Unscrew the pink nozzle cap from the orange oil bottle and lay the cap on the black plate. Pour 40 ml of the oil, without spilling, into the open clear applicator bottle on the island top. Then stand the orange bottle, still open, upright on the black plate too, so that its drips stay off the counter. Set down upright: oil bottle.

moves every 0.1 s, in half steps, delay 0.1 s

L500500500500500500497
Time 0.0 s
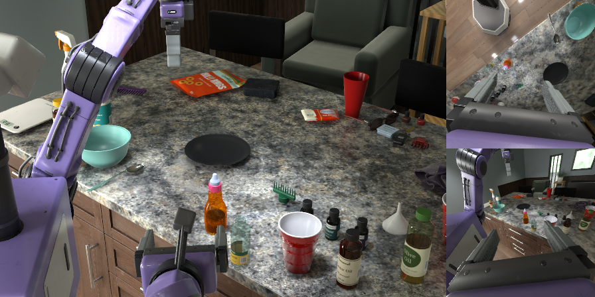C529 R486638436501521598600494500094e438664324 L473622580500600500493500600094e442604511

L504512495500504500500
L511532491500508500500
L515536489500510500500
L511526491e498502485
L506512494500504500492e481492495
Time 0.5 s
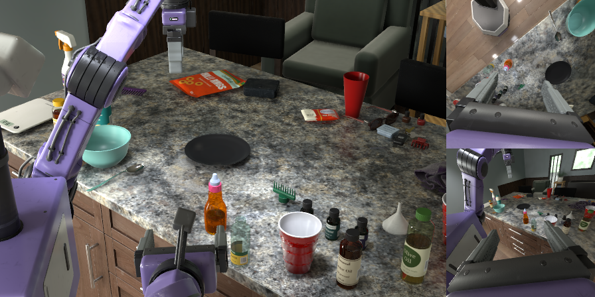C529 R486639436501521598600494500094e438664324 L474627579500600500497500600091e444605508

L511528491500510500500e486494487
L523564480500524500500e506508466
L528574477500528500500e512512461
L524554481e499504475
L513526490500510500491e481492495
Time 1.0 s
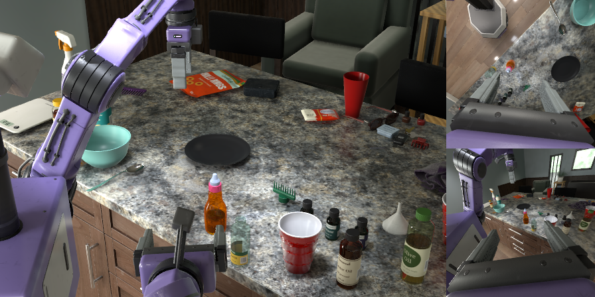C529 R486639436501521598600494500094e438664324 L478637575500600500510500600083e443605503

L513532490500516500500e478492494
L521564481500532500490e477492488
L536598470500550500500e475492485
L548616463500560500493e476492486
L550624459500564500500e487496489
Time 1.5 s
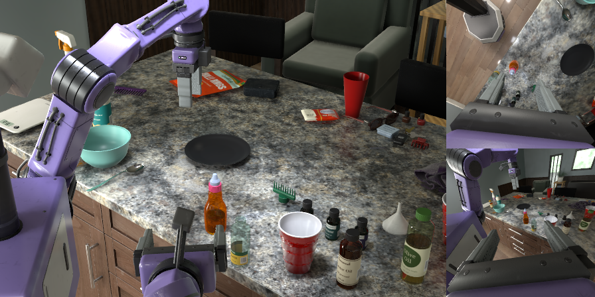C529 R486638436501521598600494500094e438664324 L483650571500600500532501595057e439604501

L549626460500564500500e492498498
L543628463502560499500e499500503
L541628467501554497500e512504505
L532618472499542498500
L521600481500528500500
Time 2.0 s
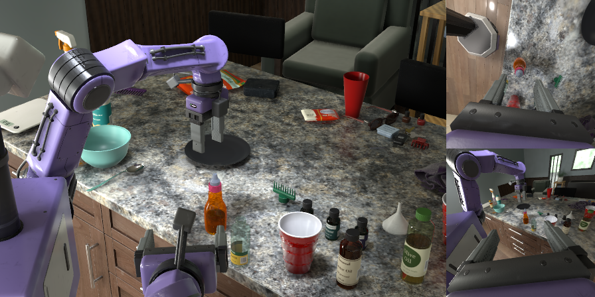C529 R486638436501521598600494500094e438664324 L492676564500600500567500574057e440604501

L510570490500516500500
L502540496
hold
hold
L500500500
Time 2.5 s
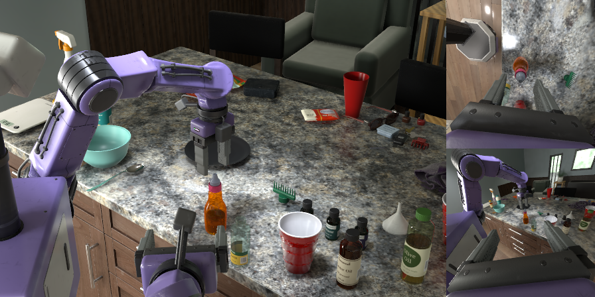C529 R486638436501521598600494500094e438664324 L494685563500600500572500569057e442605502

hold
L502504499500500500494
L503526498
L503548498500500500497
L505558497e524514502
L506554499e523514500
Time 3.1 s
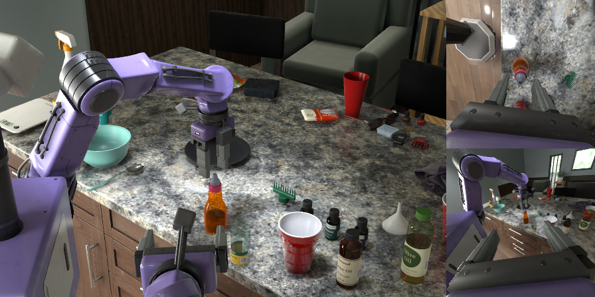C529 R486638436501521598600494500094e438664324 L494689563500600500572500569048e444606503

L503544498
L502532499
L502522499
L500514500
L500508500
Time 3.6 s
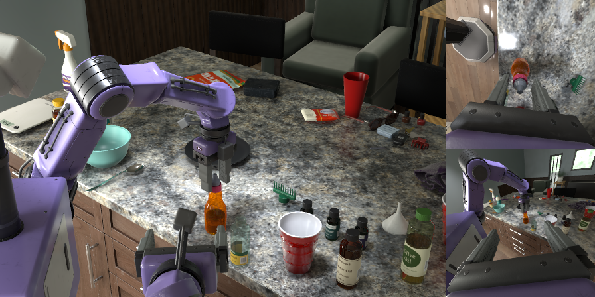C529 R486638436501521598600494500094e438664324 L495697562500600500572500569048e447608503

L500504500
hold
L500500500500500500460
L500500500500500500460
L500500500500500500460
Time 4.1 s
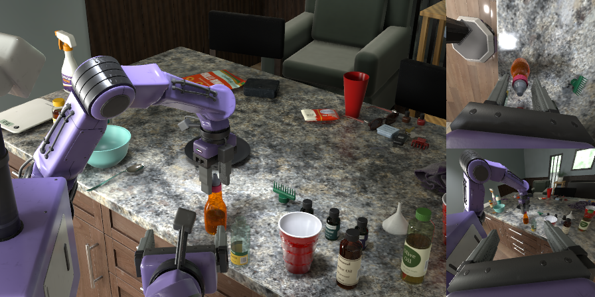C529 R486638436501521598600494500094e438664324 L495698562500600500572500570033e447608503

L500500500500500500490
L500496500500500500490
L500484500500500500490
L500468500
L500448500
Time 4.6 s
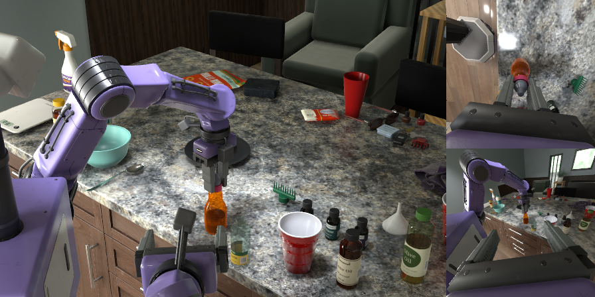C529 R486639436501521598600494500094e438664324 L495697562500600500572500569029e446607503

L498440501
L498450501
hold
L500488500
hold
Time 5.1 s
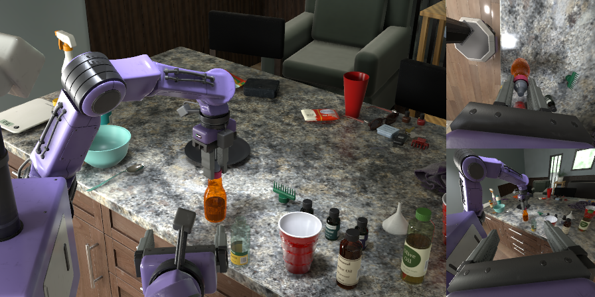C529 R486638436501521598600494500094e438664324 L495688562500600500572500570029e443606502

hold
hold
R499502503 L498500497
R499514522 L490500487
R498530545500502500500 L480504474
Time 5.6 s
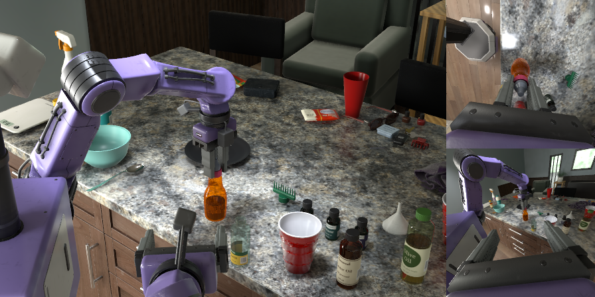C529 R486638436501521598600494500094e438664324 L495688562500600500572500570029e443605502

R499552577498504501500 L471514462e462486483
R498570603498506501500 L466528453e454480492
R497582622498508501500 L471538462e463484501
R496588632499510503500 L481542476
R497590634499512503500 L491538489
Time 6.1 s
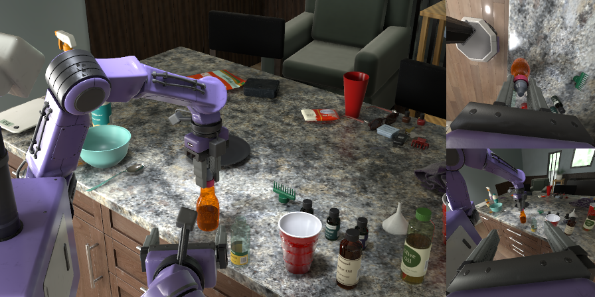C529 R486651454504522597600495497094e452664329 L489692555500600500572500570029e436603500

R498588631498512504500 L497530495
R496580616498510501500 L499520498
R494570601498508501500e575442574 L499512498
R492564590498508501500e575478577 L498508501
R494568594497508502500e585532587
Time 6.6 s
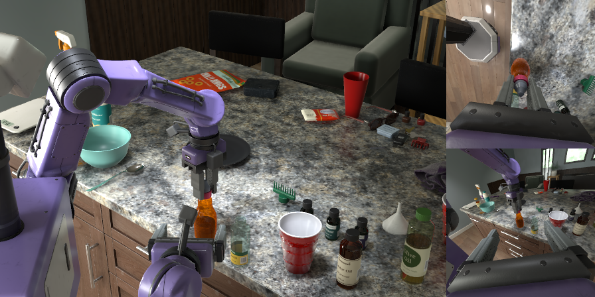C529 R486667478511524597599496490094e470656343 L489698554500600500572500569029e437603501

R497574606497510502500e595584607 L500502500
R502578619499512503500e591608625 Le501500502
R503582628502514503500e576614639
R500584632502516503500e558610647 L500500500
R499586633499516503500e540602648
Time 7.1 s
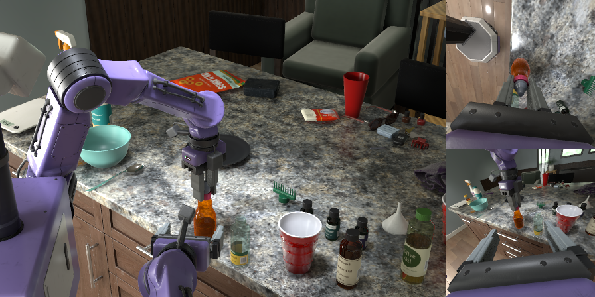C529 R486683500516526595599498484094e486674367 L489698554500600500572500570029e438603501

R499588633499514503500
R499590633499512503500
R499590633499512503500
R499592633498510501500
R498582619498508501500
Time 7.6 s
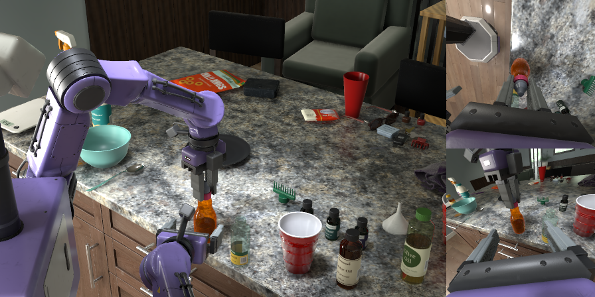C529 R486701527524527593597500475094e488691396 L489698554500600500572500570029e437603501

R496566597
R498546564500504500500
hold
R501510513
hold
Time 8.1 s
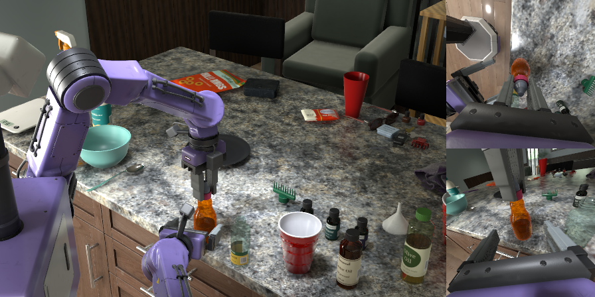C529 R485711542526528592596500473094e484697408 L489698554500600500572500570029e437603501

hold
hold
R511510531500500500493
R519518561500500500488
R523524579
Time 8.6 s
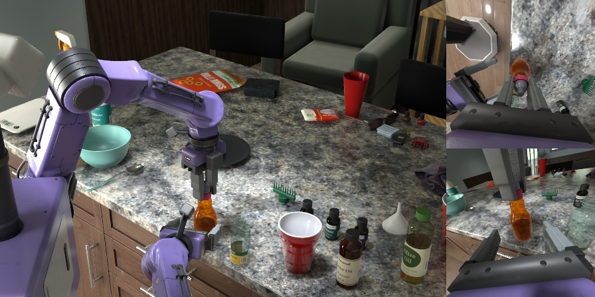C529 R486712544527528592596500472087e484698410 L489698554500600500572500570029e437603501

R521522576
R516518560
R513514543
R510510529
R507506519500500500497
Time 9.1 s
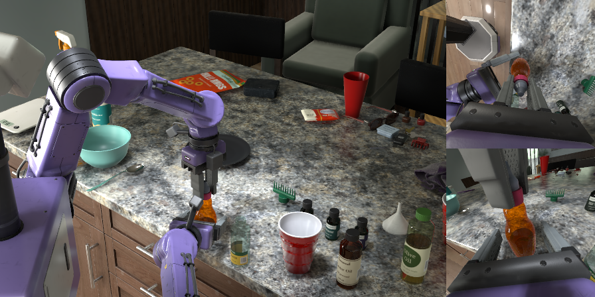C529 R490716557527528592596500472082e479698423 L489698554500600500572500570029e437603501

R503502512500500500497
hold
R501500502
R500500500500500500460
R499500498500500500460
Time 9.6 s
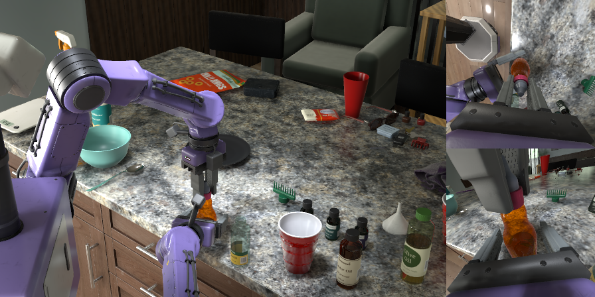C529 R491717560527528592596500472064e478697425 L489698554500600500572500570029e437603501

R499500498500500500460
R500500500500500500490
R500500500500500500490
R500500500500500500490
hold
hold
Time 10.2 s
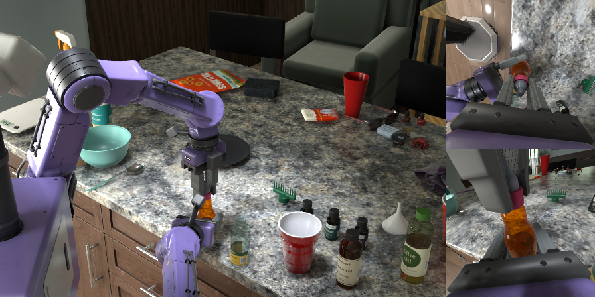C529 R491717560527528592596500472053e478697425 L489698554500600500572500570029e437603501

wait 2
L500500500500478500500
L500498500500454500500e499500498
L500498500500418500500e500500500
R502500499 L500498500500388500500e499500498
L500498500500368500500e501500497
L500498500500360500500e500500500
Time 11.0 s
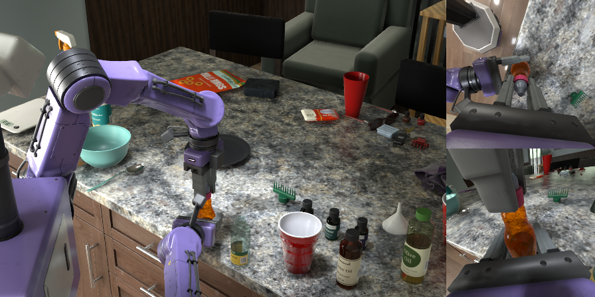C529 R490717560525528593597500474053e479697425 L489698554500600500544500590029e437603501

L500498500500358500500e498498501
L500498500500360500500e500500500
L500498500500362500500e499500498
L500498500499362498500e498498501
L500498500499362498500e497498502
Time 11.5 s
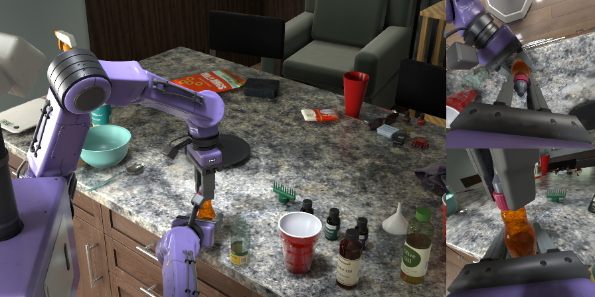C529 R491717560527528592596500472053e478697425 L489698554499600500443500582029e438603500

L500498500501362497500e497498499
L500498500501362497500e499500498
L502498499501360497500e497500499
L502498499501360497500e497500502
L502498499501360497500e497500499
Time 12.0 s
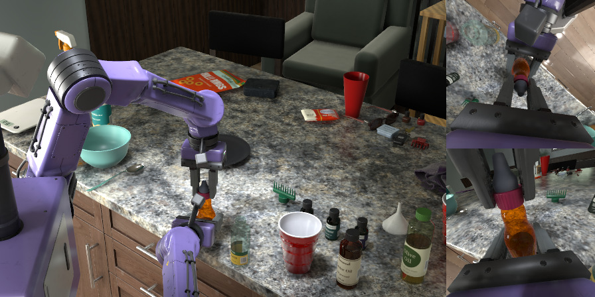C529 R491717560527527592596499472053e478698425 L489698554500600500400500500029e438603500

L502498499501362497500e499500498
L502498499502368499518e497498502
L502498499502404499500
L500500500502444499500
hold
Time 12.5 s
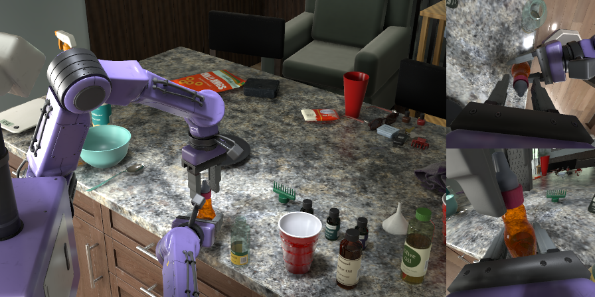C529 R491717560527528592596500472053e478697425 L489697554500600500434500425047e437603500

L498500501500496500500
L500500500500520500500
L500500500500546500500
L500500500500580500500
L499500498500608500500
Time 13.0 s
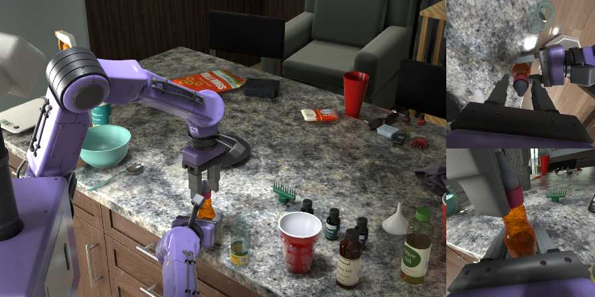C529 R491717560527528592596500472053e478697425 L489697554500600500431500427047e437603501

L500498500500626500500
L500498500500634500500
L500498500500638500500e476488542
L500500500500638500500e487496521
L500500500500638500500e497500506
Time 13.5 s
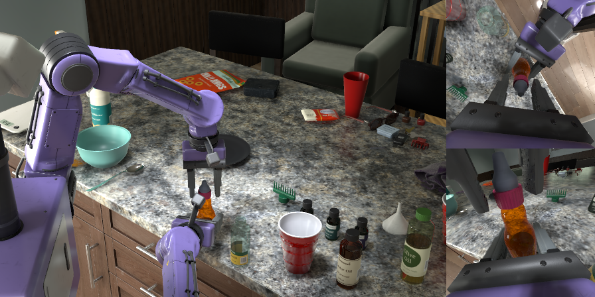C529 R490717560527528592596500472053e478697425 L489697554500600500401500512047e430599512

L501500497500638500500e500500500
L501500497500640500500e502500499
L500500500500640500500e502500499
L500500500500640500500e502500499
L500500500500638500500e502500499
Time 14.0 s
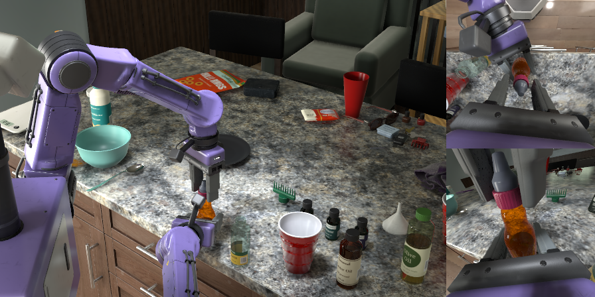C529 R490717560527528592596500472053e478697425 L489697554500600500445500583047e430599512

L500500500500638500500e500500500
L500500500500638500500e500500500
L500500500500638500500e500500500
L500500500500632500500e500500500
L500500500500596500500
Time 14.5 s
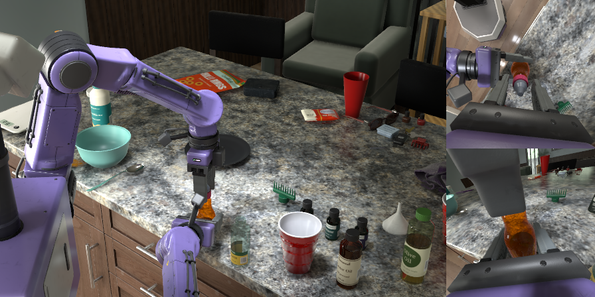C529 R490717560527528592596500472053e478697425 L489697554500600499545500589047e430599512

L500500500500556500460
L499500498500522500460
L499500498502506499460
L500500500502502499490
L500498500500496500490
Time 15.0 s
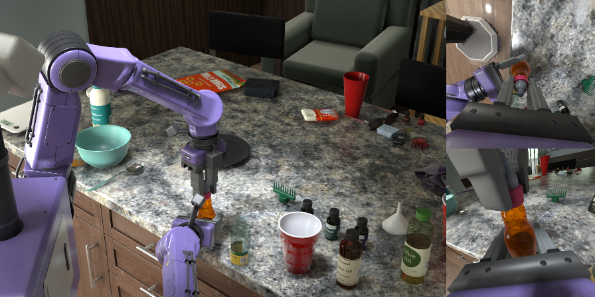C529 R491717560527527592596500472053e478698425 L489697554500600500572500570029e430599512

L500498500500478500490
L500498500500454500500e515508470
L500498500500420500500
L500498500500392500500
L502498499501374502500
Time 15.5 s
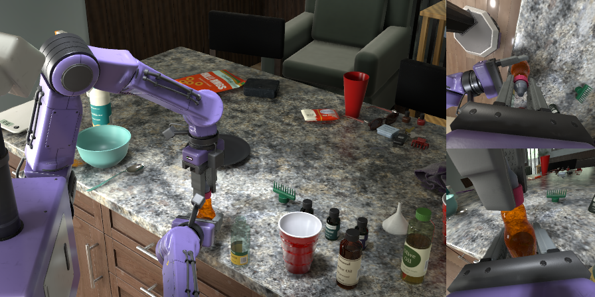C529 R490717560527528592596500472053e478697425 L489697554500600499556501583029e432600509

L502498499501366502500
L502498499500364500500e524516458
L500498500502362499500e514510476
L500498500502362499500e505504488
L500498500500360500500e500502496
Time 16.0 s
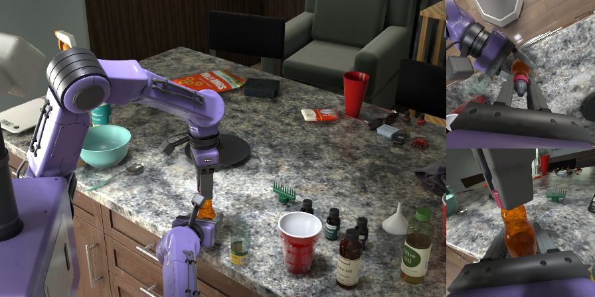C529 R491717560527528592596500472053e478697425 L489697554499600500460500592029e438603500

L500498500500360500500e497500499
L500498500500360500500e497498502
L500498500502362499500e497498499
L500498500501362497500e499498498
L500498500501362497500e497498499
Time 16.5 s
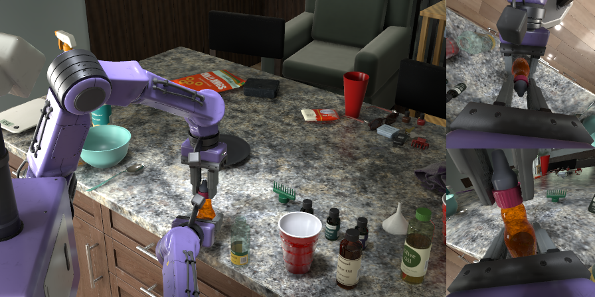C529 R491717560527527592596500472053e478697425 L489697554499600500402499519029e438603500

L500498500501360497500e496498500
L502498499502360499500e497500499
L502498499502368499500e497500499
L502496499502404499500
L500494500
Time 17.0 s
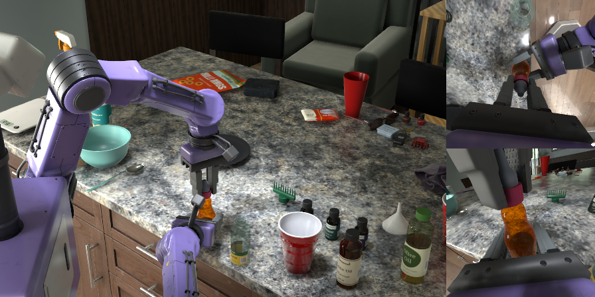C529 R491717560527527592596500472053e478698425 L489697554499600499427499432029e438603500

L500488500501478497500
L500482500
L500472500
L502464499
L503466501
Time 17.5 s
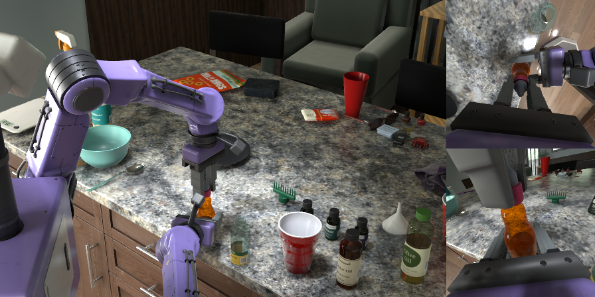C529 R490715560526527593596500473053e478697425 L488695554499600500438499421029e437603499

L503470501
hold
hold
hold
L504492500
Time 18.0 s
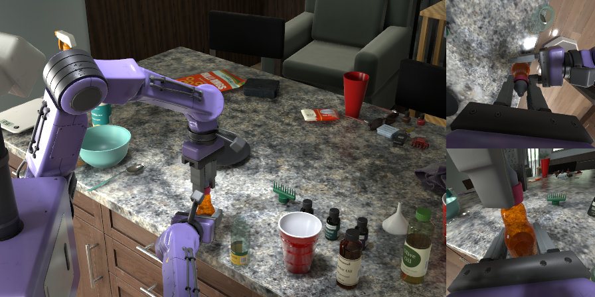C529 R490714560526526593596500473053e479696425 L488694554499600500438499421029e436603499

L504504500
L503512501
L503512501501496497500
L500508500501480497500e503500501
L500504500502460499500e498498504
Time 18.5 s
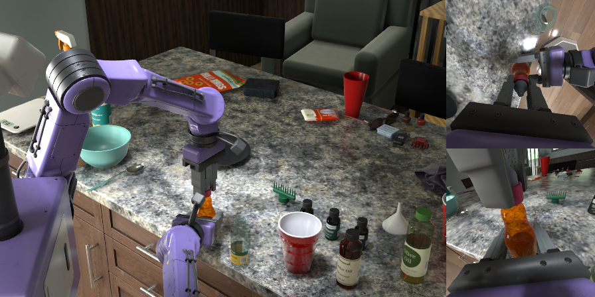C529 R491716560527527592596500472053e478697425 L489696554499600499439499421029e437603500

L499502498502430499500
L499504498500408500500e503502498
L499504498500390500500e504504495
L499502498498390501500e501500502
L497500499498418501500
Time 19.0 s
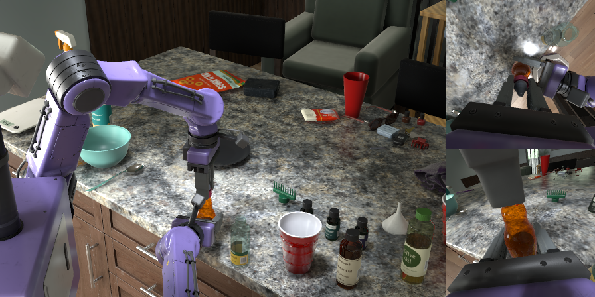C529 R490717560527528592596500472053e478697425 L489697554500600500489500401029e438604499

L498496501500454500500
L500490500
L500484500
L500474500
L500470500
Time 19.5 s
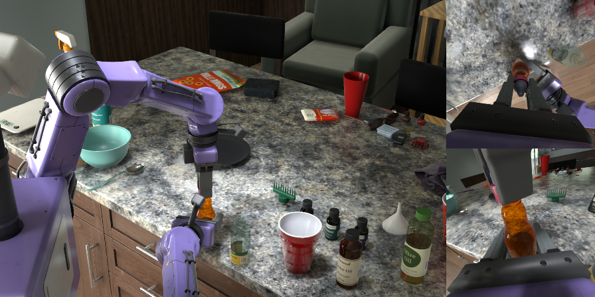C529 R490717560527528592596500472053e478697425 L489696554500600500517500401029e437604499

L500476500
hold
hold
L500498500
hold
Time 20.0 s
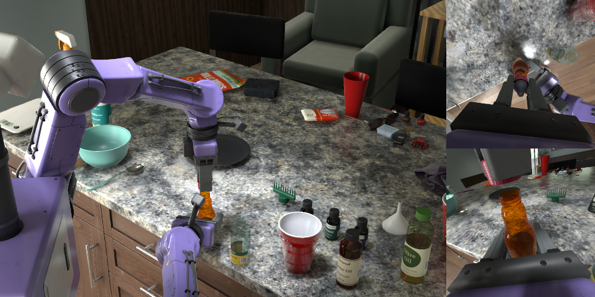C529 R490717560527528592596500472053e478697425 L489692554500600500517500401029e436603498

hold
R500500500500500500535 L498486517
L500474539500502500500
L501470578500514500500
R498498497 L502476615500528500500e527496582
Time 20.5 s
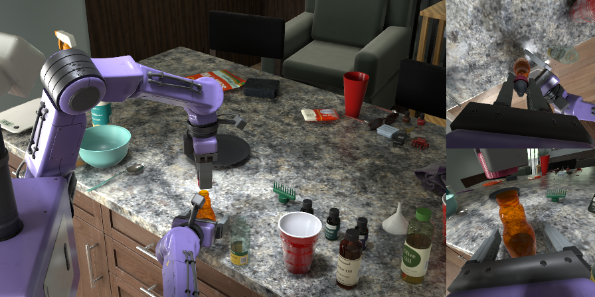C529 R491717560527528592596500472088e478697425 L489690556500600500517500401029e435603499

R493494481 L501486641500546500500e540504597
R487486457 L501494652500560500500e551516600
R478472423 L502498654503572501500e544520611
R466456395 L502502654503580501500e529524622
R460442380 L499508653503586501500
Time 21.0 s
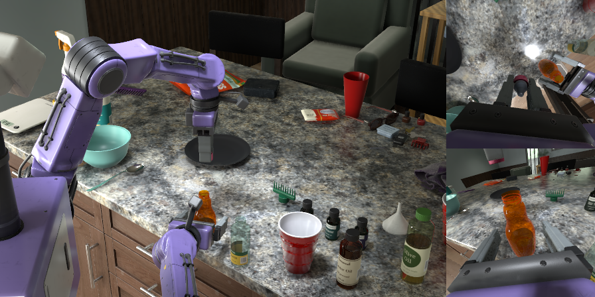C529 R488714552527528592596500472088e482697415 L489687585500600499480499402029e444604523

R455432376 L498516656502588499500
R453426379 L500526655502590499500
R452424382 L502534654501590497500
R450422383 L503544649502590499500
R450420383 L503554644503586498500
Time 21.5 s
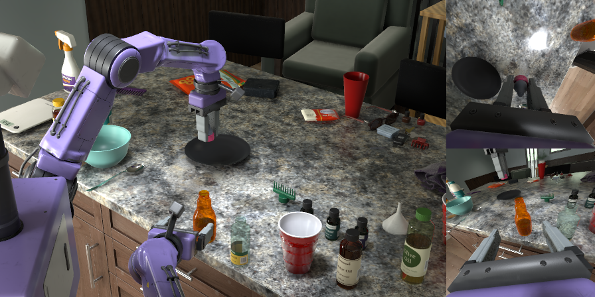C529 R479701528527528592596500472088e488691395 L490691616499600499427499431029e445615552

R450416383 L503566640503580498500
R452418386 L501578633501570497500
R457430402 L500596620501556497500
R467446424 L500608604502542499500
R479466452 L498606575503526498500
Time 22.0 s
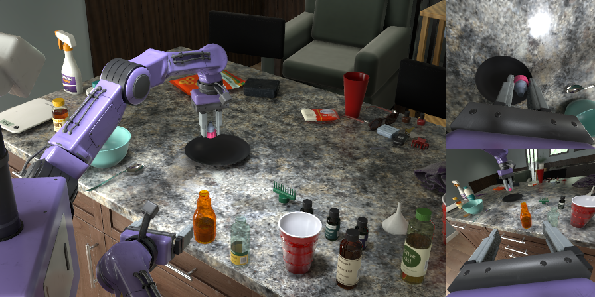C529 R470685506527527592596500472088e489681378 L490705642499600499403499475029e447642574

L497596550
L497576527
Re499506498 L500558512
L500542504
L503530501
